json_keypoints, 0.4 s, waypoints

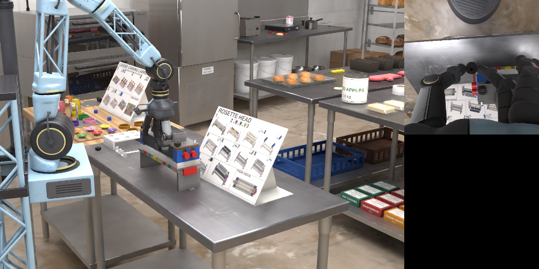R 440 70 204, 1 0 -100, -17 99 0, 22, tips 0 -24 175, 30 101 173, 0 21 177, -30 99 175. Base. Camera 19 -1886 841, 27 92 -29, 96 -28 0
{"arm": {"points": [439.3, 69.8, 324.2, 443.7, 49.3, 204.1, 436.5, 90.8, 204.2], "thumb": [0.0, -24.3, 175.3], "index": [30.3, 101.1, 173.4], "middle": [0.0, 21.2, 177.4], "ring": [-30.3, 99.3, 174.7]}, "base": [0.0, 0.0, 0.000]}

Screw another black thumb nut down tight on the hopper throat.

{"arm": {"points": [497.3, 121.6, 407.6, 497.2, 108.1, 287.6, 498.2, 135.2, 287.7], "thumb": [0.0, -15.5, 172.5], "index": [30.3, 95.6, 176.3], "middle": [0.0, 7.5, 172.5], "ring": [-30.3, 97.7, 175.5]}, "base": [-0.1, 0.0, 0.000]}
